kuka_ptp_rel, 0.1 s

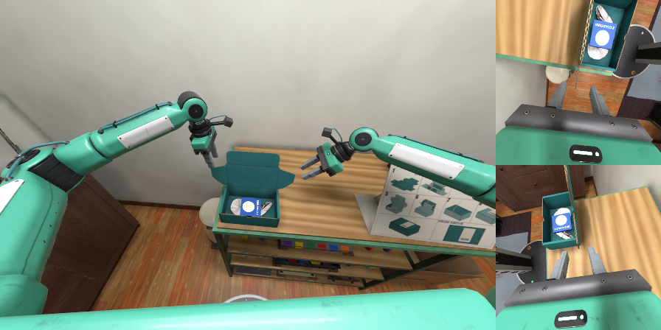R joints 73 67 -79 110 113 -57 -49, 546 -239 207, 9 66 -74, 99 -14 0, 40. L joints 80 33 -74 98 88 -95 -34, 593 103 239, -2 -14 -99, -99 15 0, 46. Torso joints 719. Base. Camera 137 -5 662, 70 -3 -71, -5 -100 0

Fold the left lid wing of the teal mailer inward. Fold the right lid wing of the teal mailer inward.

R: PTP_REL {A1 -0.02, A2 -0.03, A3 0.01, A4 -0.09, A5 0.07, A6 -0.02, A7 -0.06}
L: PTP_REL {A1 -0.01, A2 -0.11, A3 -0.03, A4 -0.19, A5 0.05, A6 -0.05, A7 -0.07}
L: GRIP(44.6)
